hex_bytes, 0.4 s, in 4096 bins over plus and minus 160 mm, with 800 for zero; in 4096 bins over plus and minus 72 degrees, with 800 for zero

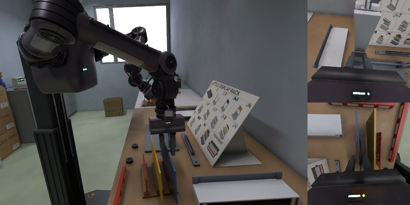R 33 309 500, 2 99 -10, -99 0 -12, 21. L 48 260 941, 74 67 2, 3 0 -100, 24. Base. Camera 416, -1 26 96, 100 5 0

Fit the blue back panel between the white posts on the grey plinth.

8058037FD800800800FFF8218017E7800800800FF2800800800
